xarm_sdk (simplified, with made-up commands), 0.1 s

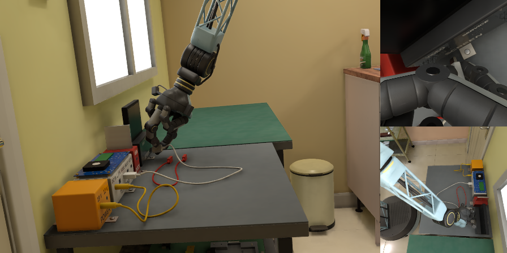R 856 -369 855, 57 -2 -82, -67 -58 -46, 2, tips 0 7 162, 30 -53 59, 0 32 184, -30 -54 58. Camera 1006 782 1126, -22 -96 -20, -97 24 -10
arm.set_servo_cartesian([855.5, -369.0, 855.3, -150.9, -20.4, -60.0])
arm.set_gripper_position(14)
arm.move_thumb(0.0, 6.6, 162.4)
arm.move_index(30.3, -52.9, 59.5)
arm.move_middle(0.0, 32.4, 183.6)
arm.move_ring(-30.3, -53.8, 57.7)

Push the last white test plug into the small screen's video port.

arm.set_servo_cartesian([855.6, -368.3, 850.7, -161.2, -24.4, -57.1])
arm.set_gripper_position(0)
arm.move_thumb(0.0, 8.8, 161.3)
arm.move_index(30.3, -52.1, 57.3)
arm.move_middle(0.0, 21.2, 181.3)
arm.move_ring(-30.3, -52.9, 55.4)
